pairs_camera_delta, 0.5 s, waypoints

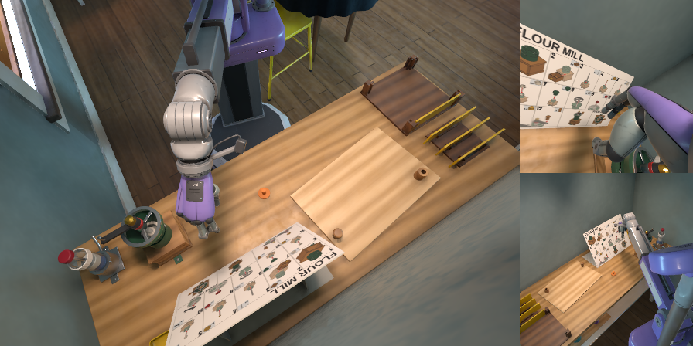R -103 96 592, 7 42 91, -7 91 -42, 46, tips 15 17 122, 24 78 123, 6 77 123, -9 31 77, -18 32 70. Base. Camera 843, -8 -42 -91

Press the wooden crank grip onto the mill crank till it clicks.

position x=+206 y=-1 z=+6 rotation rx=-1.0 ry=-4.7 rz=-10.6 grip=+1 thumb thumb_x=+0 thumb_y=+0 thumb_z=+0 index index_x=+0 index_y=+0 index_z=+0 middle middle_x=+0 middle_y=+0 middle_z=+0 ring ring_x=+0 ring_y=+0 ring_z=+1 little little_x=+1 little_y=+0 little_z=+1 | base forward=+0 left=+0 turn_left=+0.0
